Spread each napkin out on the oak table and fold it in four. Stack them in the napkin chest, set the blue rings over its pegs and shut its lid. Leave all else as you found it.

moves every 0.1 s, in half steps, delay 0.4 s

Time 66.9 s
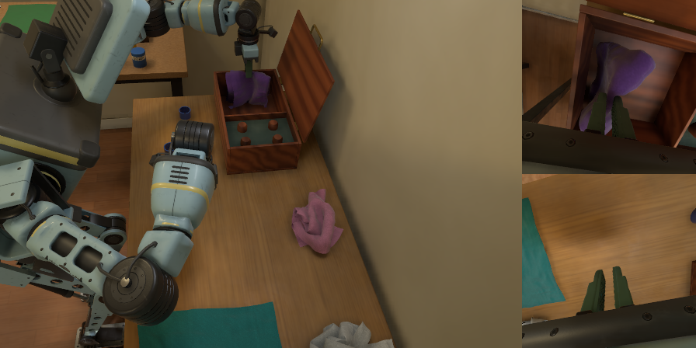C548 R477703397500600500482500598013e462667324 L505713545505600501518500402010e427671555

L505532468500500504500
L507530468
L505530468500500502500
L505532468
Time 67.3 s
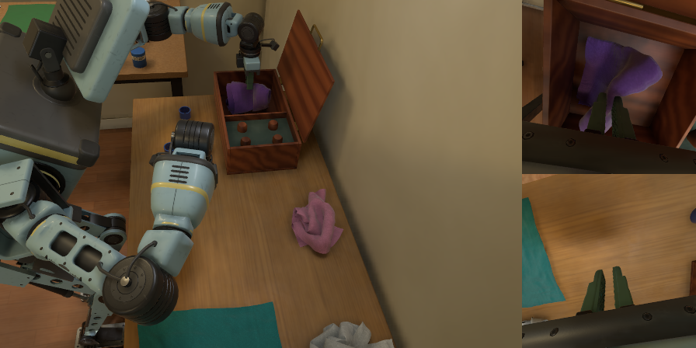C548 R477703397500600500482500598013e462667324 L506720538502600501518500402010e430673552

L505532468
L505532468
L505528468
L505526468
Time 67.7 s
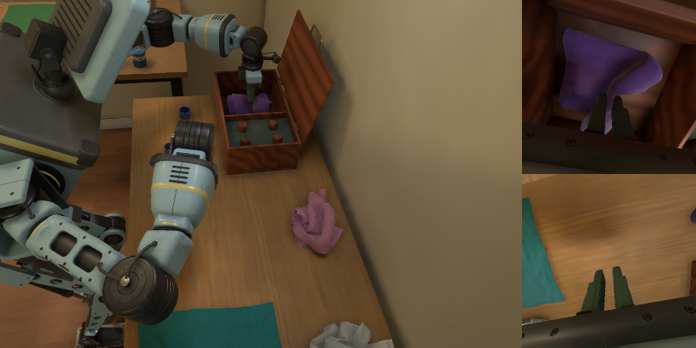C548 R477703397500600500482500598013e462667324 L508728530500600501518501402010e433677549

L505522470
L505516476
L503510482
L500506492
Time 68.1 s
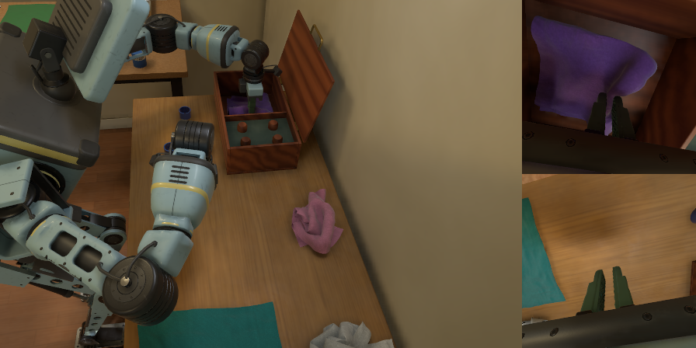C548 R477703397500600500482500598013e462667324 L509735523500600501518501402010e436680546

hold
L500500500
hold
L500500500500500500526
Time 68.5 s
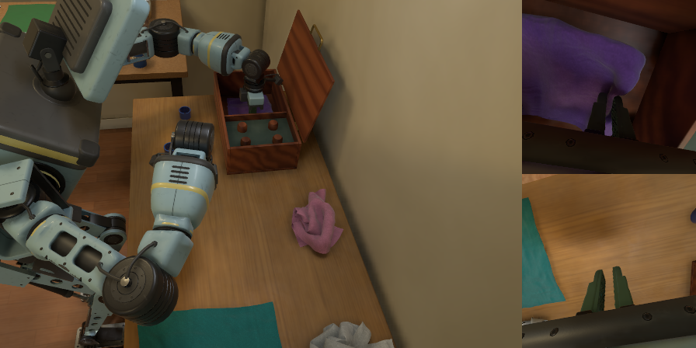C548 R477703397500600500482500598013e462667324 L510737519500600501518501402010e437681545

hold
L500500500
hold
hold
hold
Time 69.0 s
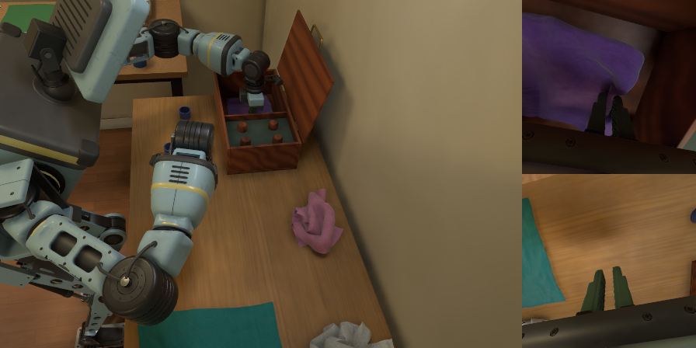C548 R477703397500600500482500598013e462667324 L510738519500600501518501402029e437681545

hold
L500494496
L502486492
L502472492e506480494
L500458496e502474498
L500440500e498470500
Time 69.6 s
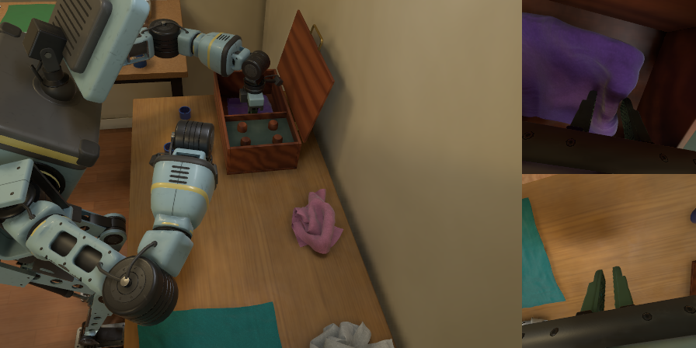C548 R477703397500600500482500598013e462667324 L510737519500600501518501402036e437681544

L500426502e498466498
L496416500e496460498
L490414498e494460500
L484420497e492462502
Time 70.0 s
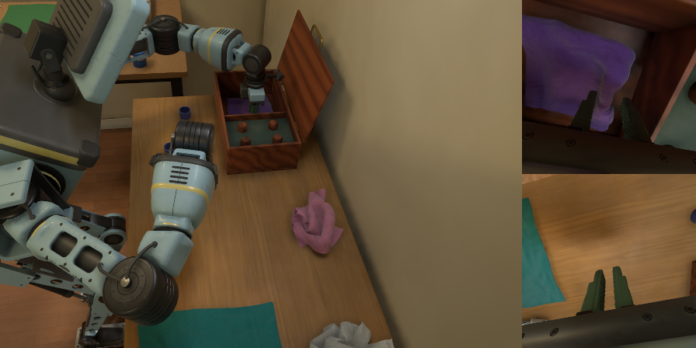C548 R477703397499600500482500598013e462667324 L510728518500600501518501402036e438676544

L480434497e492470504
L484450497e492478504
L488468497e494482502
L494484498e498490500
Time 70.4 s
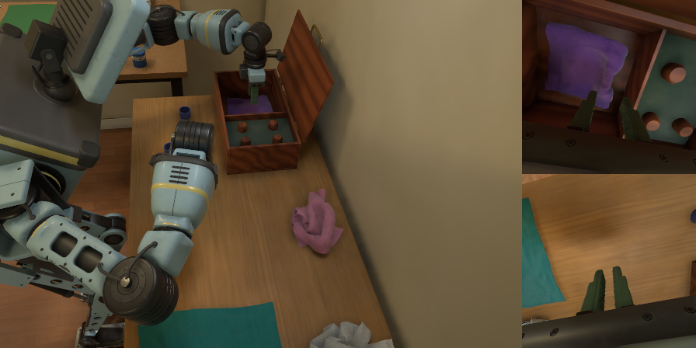C548 R477703397499600500482500598013e462667324 L508710517500600501518500402036e437668544

hold
hold
hold
hold
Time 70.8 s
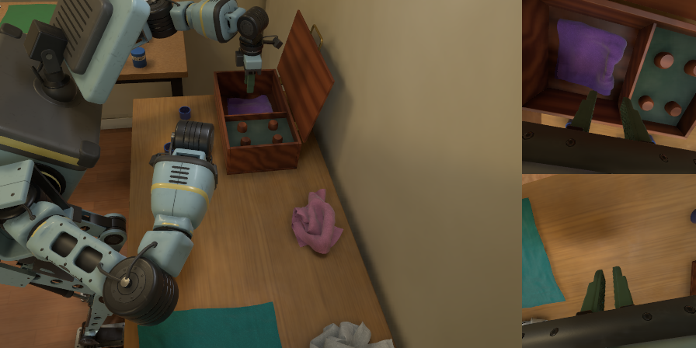C548 R477703397499600500482500598013e463667324 L505702517500600500518500402036e435664544

hold
R503500486500508500540 L498498498500496500504
R505502472500516500540 L496496496500492500500
R508504460500520500540 L492492494500488500500
R510504452500526500540 L492492494500484500500
R510506450500530500540 L492492492500482500500
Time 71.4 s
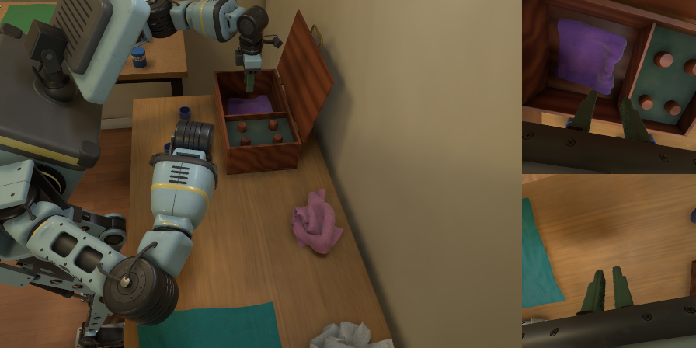C548 R477703396499600500485500599013e462667323 L505702517500600500519500402040e435664544

R510508448500530500540 L490490490500482500500
R510510448500530500540e468504466 L490490490500482500500
R510512450500530500500e466504464 L490492490500482500500
R510512452498532498500 L491492488500480500500
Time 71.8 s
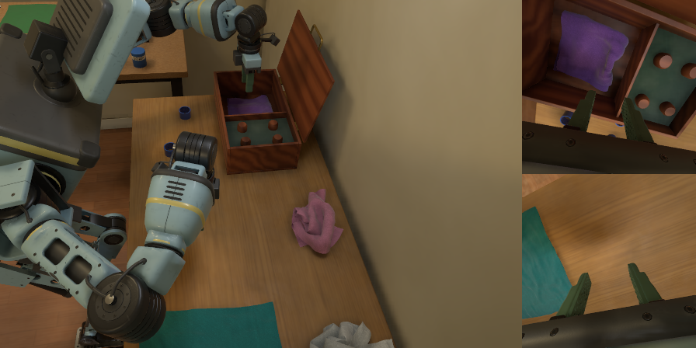C548 R480704384499600500507500600077e456669316 L503700515500600500532500405040e435663545

R510514454498532500500 L493492488500480500500
R510516454500530500500 L493494488500482502500
R510516456500530498500 L491494486500484502500
R508516458500530500500 L491492486500482500500
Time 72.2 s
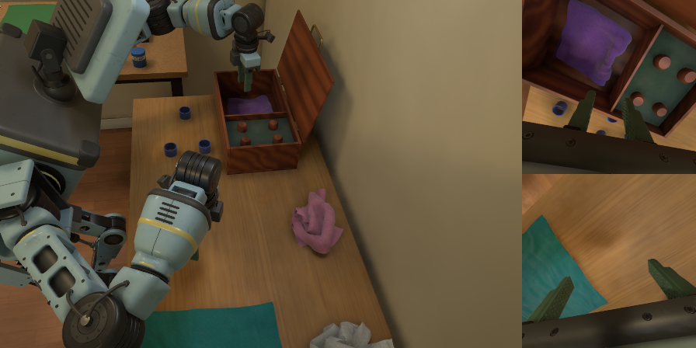C548 R481707375500600500528500596110e449671308 L501698513501600500544500410040e434662545

R506516460500530500500 L491492488500480500500
R506516464500530500500 L491494486500482500500
R506516464498532500500 L491496486500482500500
R508520466498532500500 L491496486500478500500
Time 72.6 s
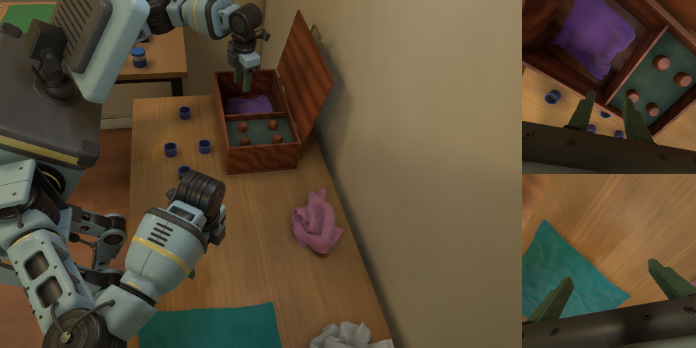C548 R483710365500600500549500587110e443674303 L499696509500600500556500417040e434661545

R505522468500530500500 L491496484500476500500
R505522468500530498500 L491496482500476500500
R505524468500530498500 L491496482500476500500e500490496
R503528468500530500500 L491496482500476500500e500490496
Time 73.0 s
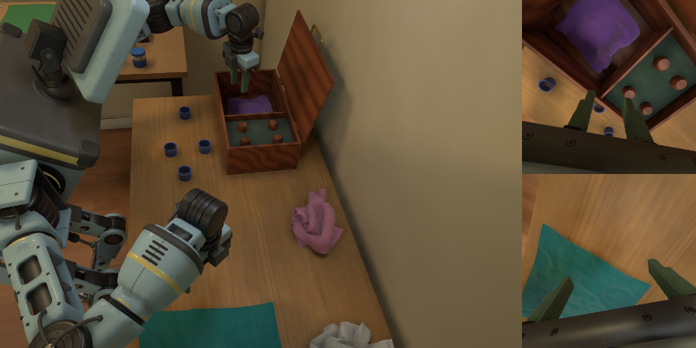C548 R485715356500600500571500570110e437676299 L497695506500600500570500428040e434660545

R503530470500530500500 L491496480500476500500e500492496
R503532472500532500500 L491496478500476500500
R503534474500532500500 L491496480500476500500
R503536476500530500500 L491496480500476500500
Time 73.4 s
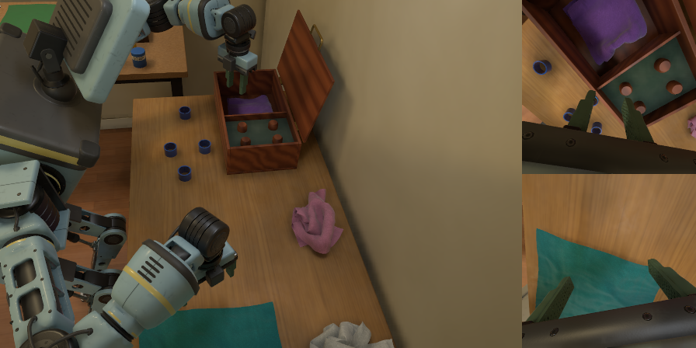C548 R486720350500600500584500554110e432678296 L495694502500600500581500441040e434659544

R503536478500530500500 L491498478500476502500
R503534478500528500500 L493498478500476502500
R501532482500524500500 L493498480500480500500
R501526488498520500500 L495498484500484500500
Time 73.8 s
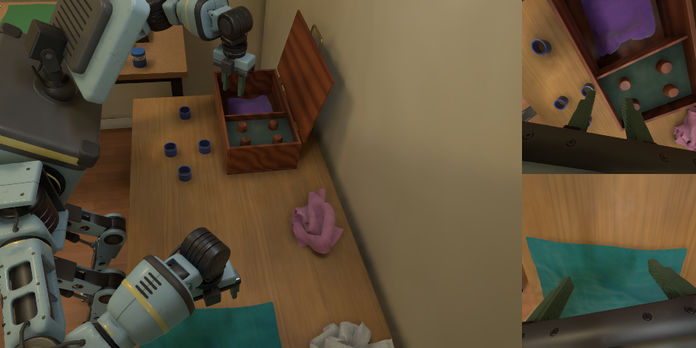C548 R486727344500600500594500533110e428679294 L493693498500600500590500457040e434657543

R500518492498514500500 L496498490500488500500
R500510496500508500500 L498500494
hold
hold
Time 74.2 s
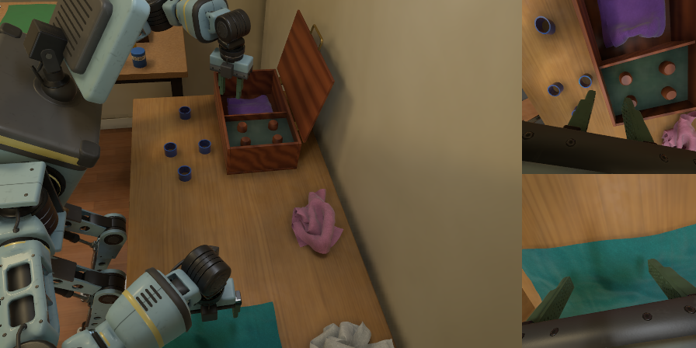C548 R487735340500600500599500513110e426681294 L491693493500600500596500473040e435657542

hold
hold
hold
L500500502
R500500502
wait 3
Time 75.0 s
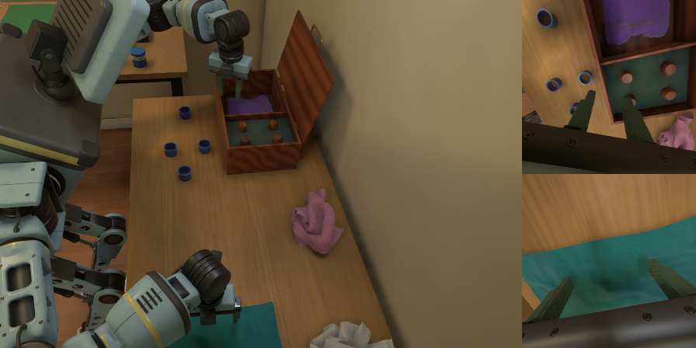C548 R487736339500600500599500510110e426681293 L491693492500600500597500474040e435657541

R500512500
R500524500
R500528500
R500528500
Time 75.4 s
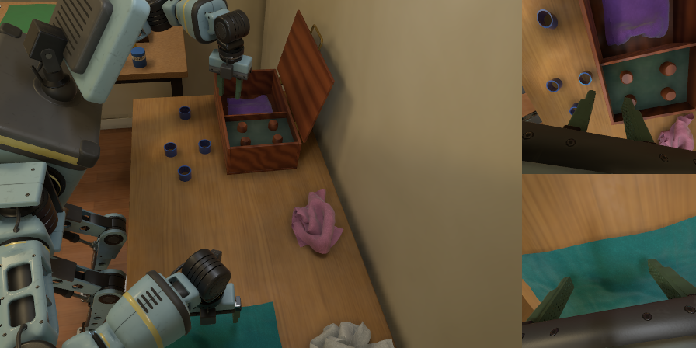C548 R487736340500600500599500510110e426681293 L491693493500600500597500474040e435657541

R500530500
R500528500
R500516500
hold
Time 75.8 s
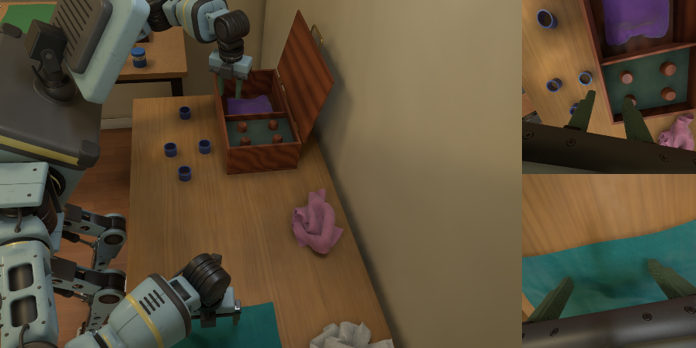C548 R487742340500600500599500510110e426682294 L491693493500600500597500474040e435657541

hold
R498504510
R495506520
R495506532500498500500
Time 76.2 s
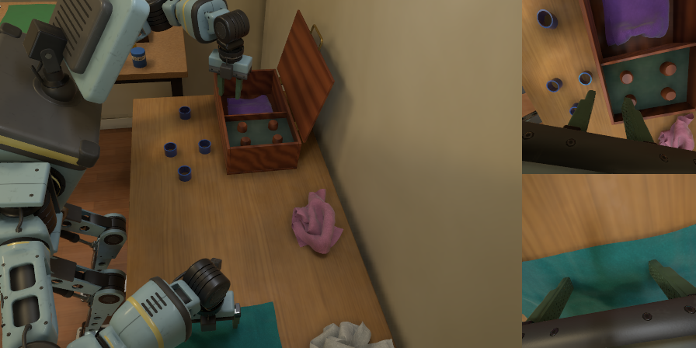C548 R487745340500600500599500510110e426682294 L491693493500600500597500474040e435657541

R494506538e522496509
R494506544
R494506544
R492506544500498500500
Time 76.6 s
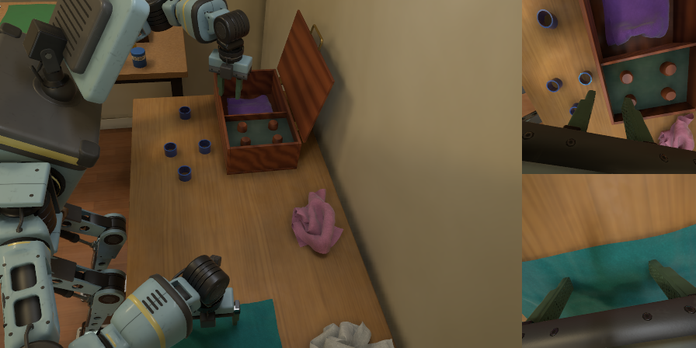C548 R486745343501600500599499510110e428683294 L491693493500600500597500474040e435657541

R492506546
R494506546
R494506546502498500500
R494506544
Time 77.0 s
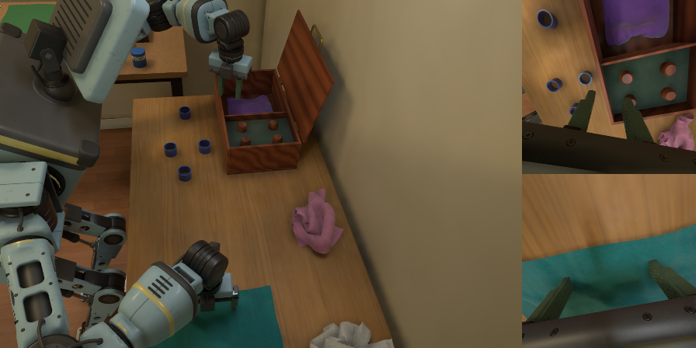C548 R485745354500600499599500512110e433682297 L491693493500600500597500474040e435657541

R494506544
R494506542500498500500
R494506538e525496517
R495506530
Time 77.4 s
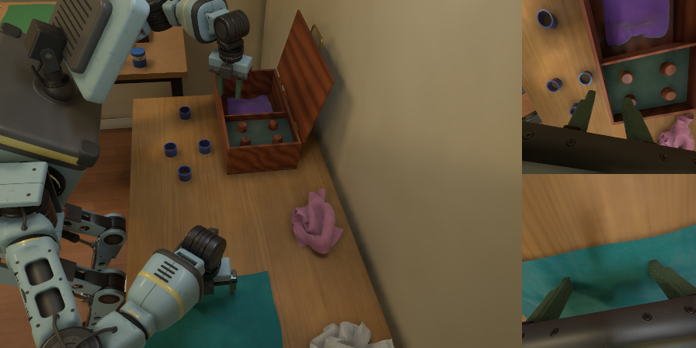C548 R484745363500600500599500512110e439683300 L491693493500600500597500474040e435657541

R495506524
hold
hold
R500506502
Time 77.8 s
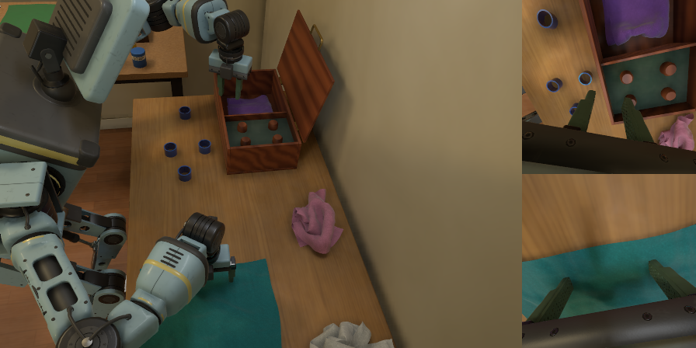C548 R483745370500600500599500513110e445683304 L491693493500600500597500474040e435657541

hold
R498506504
R497506514
R497506528500498500500
R494506540
R492506550
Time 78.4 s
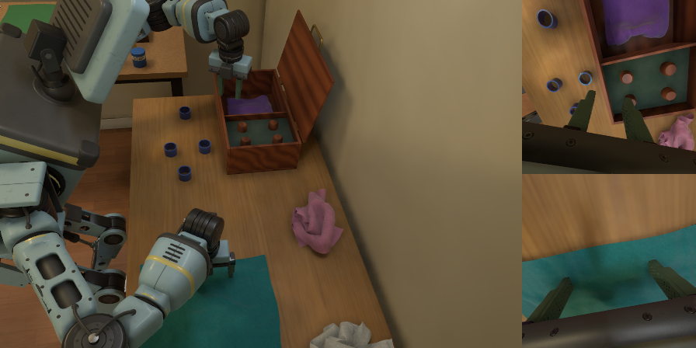C548 R483745372500600500599500513110e446683305 L491693493500600500597500474040e435657541

R491506556500498500500
R491506558
R491506558500498500500
R491506558e536498542
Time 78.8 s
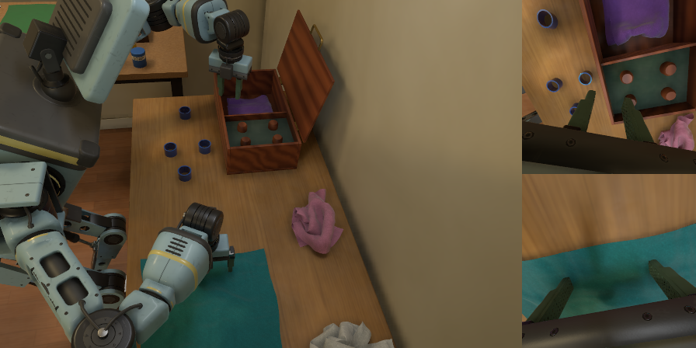C548 R482745380500600500599500514110e451683310 L491693493500600500597500474040e435657541

R491506558502498500500
R491506558
R491506558500498500500
R491506558
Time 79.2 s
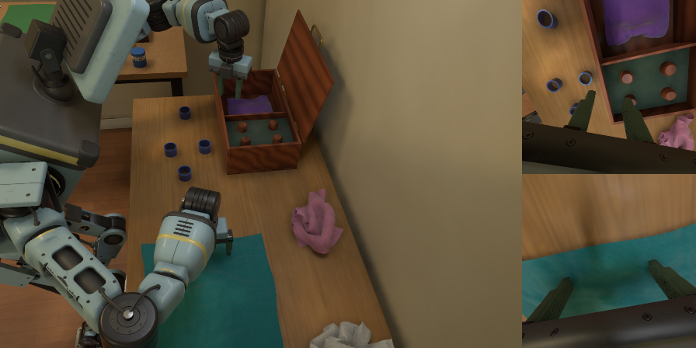C548 R480745392500600500599500515110e460684319 L491693493500600500597500474040e435657541

R491506558500498500500
R493506558
R494506554
R492506548500498500500
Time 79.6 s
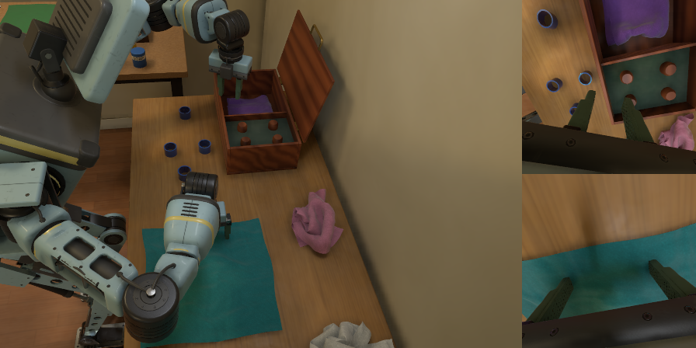C548 R479745403500600500599500517110e467685329 L491693493500600500597500474040e435657541

R492506540
R495506530e511498529
R497506516
hold
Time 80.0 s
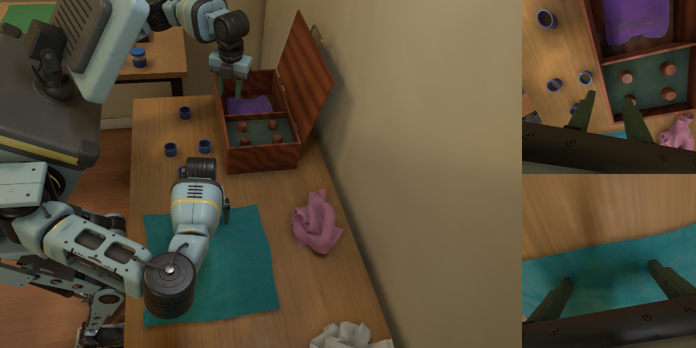C548 R478745415500600500598500517110e472686340 L491693493500600500597500474040e435657541

hold
R502484502
R506462502
R514444503
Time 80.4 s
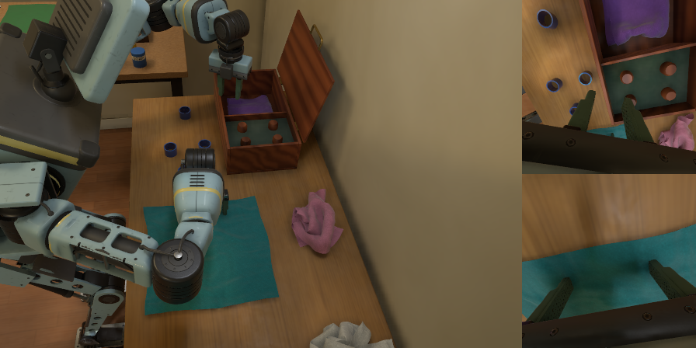C548 R477745420500600500598500518110e473685344 L491693493500600500597500474040e435657541

R522436501
R536434502
R550438502
R566444501
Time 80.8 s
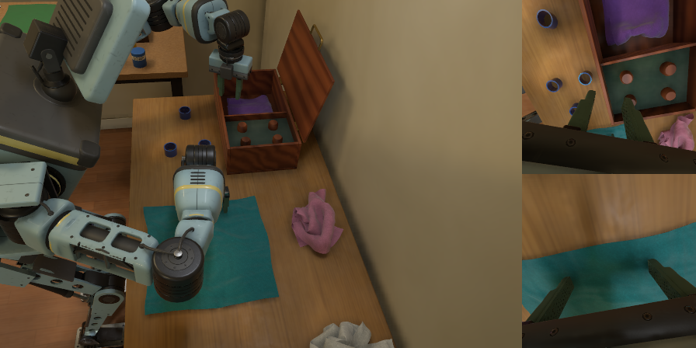C548 R478739420500600500598500518110e473682344 L491693493500600500597500474040e435657541

R574452501
R566466501e503476518
R550478500
R526490501
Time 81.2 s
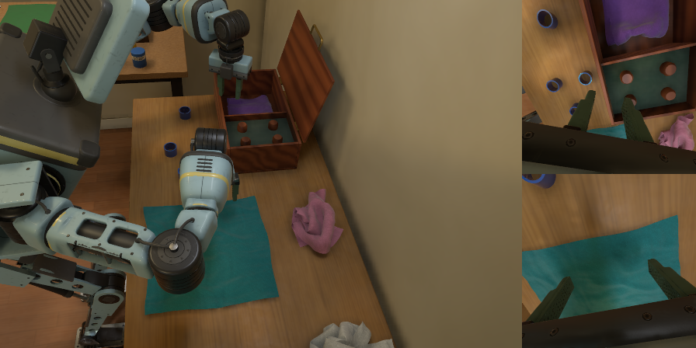C548 R487725420500600500598500518110e474675346 L491693493500600500597500474040e435657541

R508498500
hold
hold
B499499500
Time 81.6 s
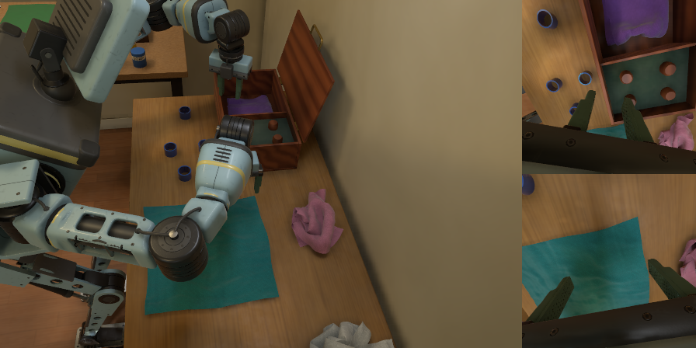C548 R500718420500600500598500518110e475672349 L491693493500600500597500474040e435656541

B498495500
B495490500
B493485500
B491480500
B489476500
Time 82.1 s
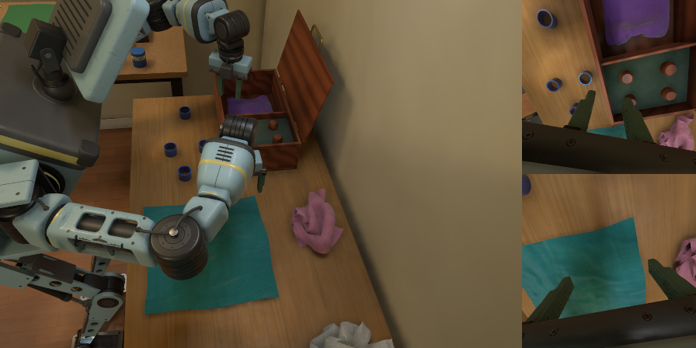C548 R500718419500600500598500518110e474672348 L491693492500600500597500474040e435656541

B486472500
R500500498 B485469500
B484467500
B484466499
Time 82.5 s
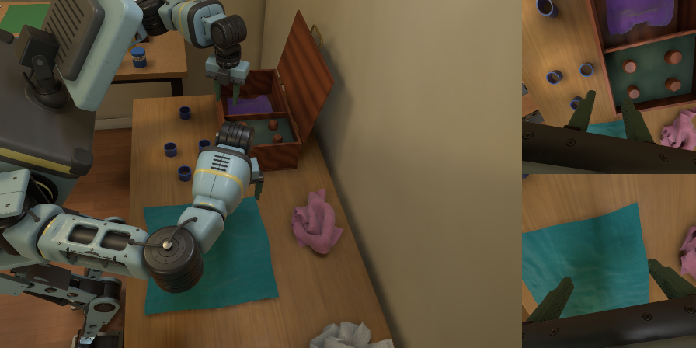C548 R497718409500600500598500518110e472672339 L488693481500600500597500474040e433656532

B483465499
B483465500
B483465500
B484466500
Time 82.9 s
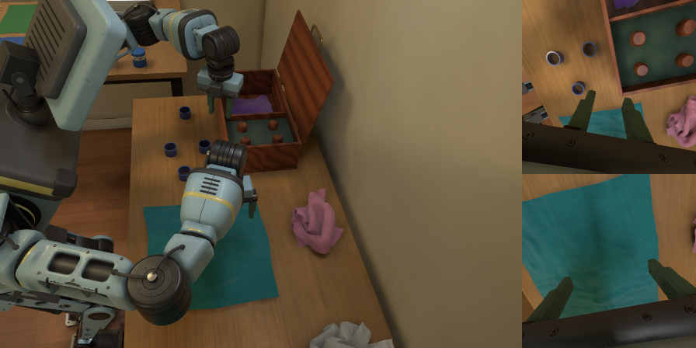C548 R493718392500600500598500518110e468672323 L484693465500600500596500474040e429656516

B485468500
B486471500
B488474500
B490478500
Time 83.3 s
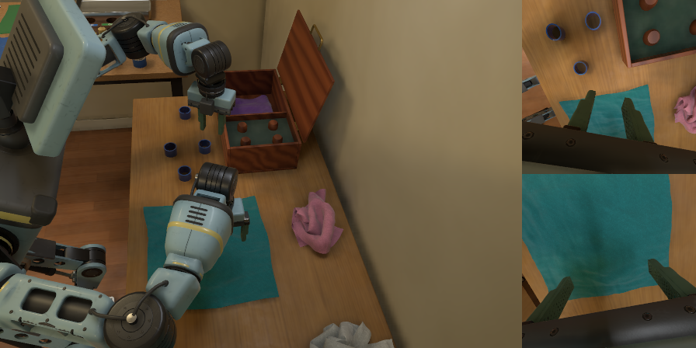C548 R489718376500600500598500518110e463672306 L480693448500600501596500474040e424656499

B492483500
B494488500
B496493500
hold
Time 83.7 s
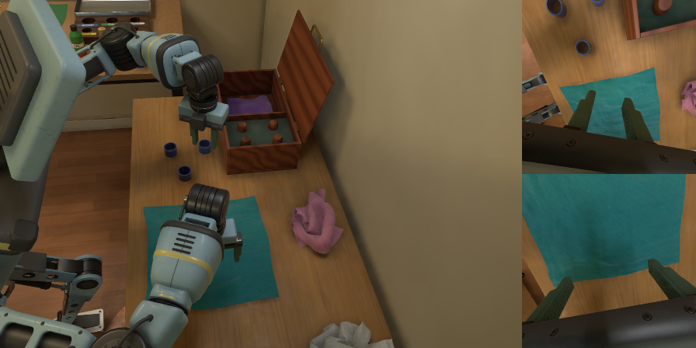C548 R486718365500600500598500518110e460672294 L477693437500600501596500474040e421656487

hold
hold
hold
hold
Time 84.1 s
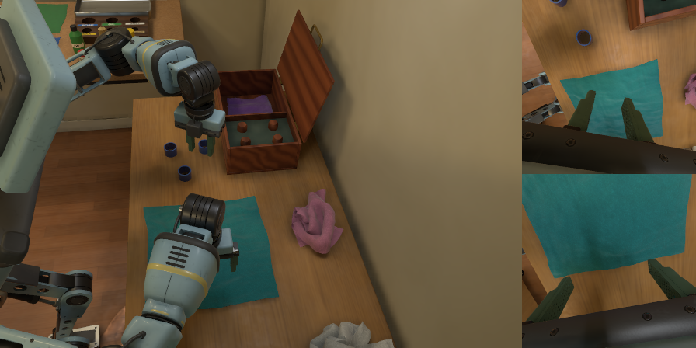C548 R485718361500600500598500518110e459672290 L476693433500600501596500474040e420656483

R518500497500500500460 L518510497500494500500
R538502496500500500460 L538524496500486500500
R554508494500500500460 L554540492500480500500
R564510493500500500460 L564550493500476500500
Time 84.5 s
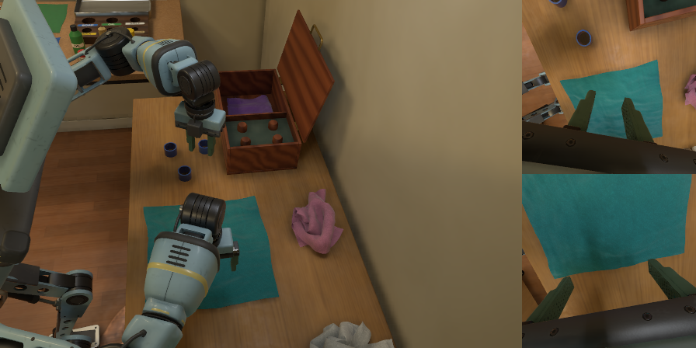C548 R485718361500600500598500518110e459672290 L476693434500600500597500474040e420656483

R566512493500500500464 L564556493500474500500
R562516497 L558558495500472498500
R558518501 L552562498500472498500e522522465
R554520502 L546562502500474498500
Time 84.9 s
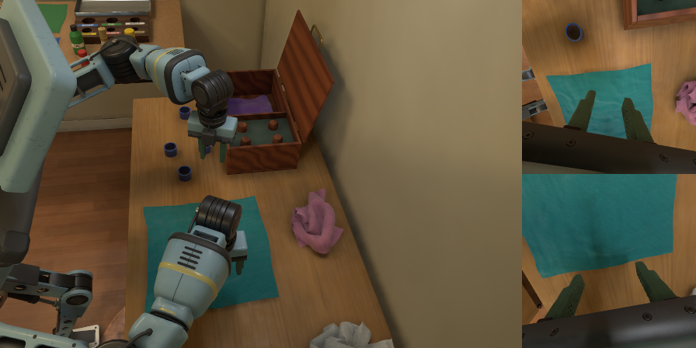C548 R496719360500600500598500518062e460673293 L487701432499600500599501488040e426660476

R548524504 L542562504500476498500
R546528508 L536566506500480500500
R541538512 L532572505
R538546512 L526572505500498498500
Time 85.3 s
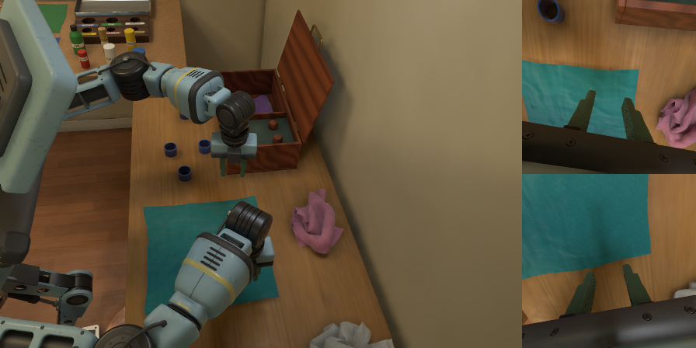C548 R510724360499600500598501518040e461675300 L500716432500600500599500511040e431666467

R528542507 L518560505
R518530505 L510540504
R508514502 L504520500
hold
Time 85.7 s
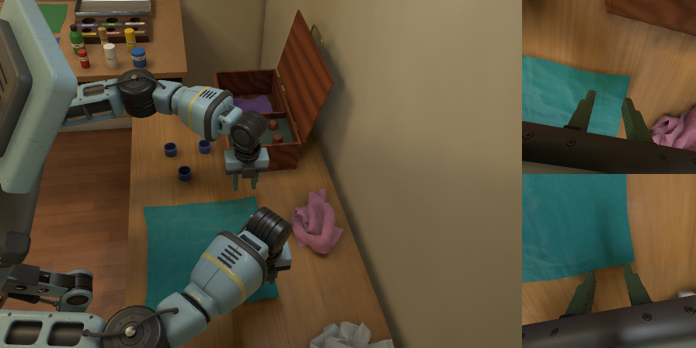C548 R519731361499600500598501518040e462679310 L506730433499600500598501518040e435676461

R500500500
hold
R500502500 L500502502
R500512500 L500512500
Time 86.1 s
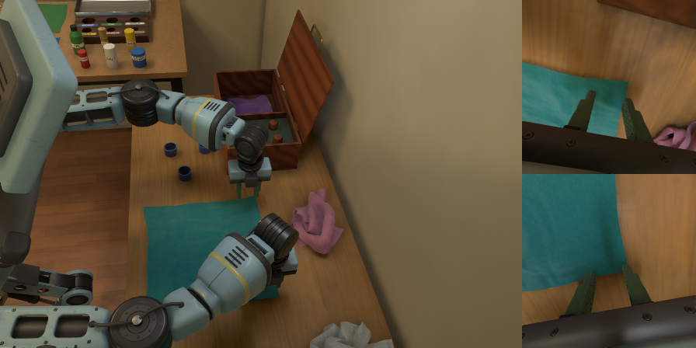C548 R521735362500600500598500518040e462681312 L507736433500600500598500517040e435679460

R498524500 L500524500
R498530500 L500530500
R500528500 L500530500
R500528500 L500528498e500506496
R498528500 L498526498
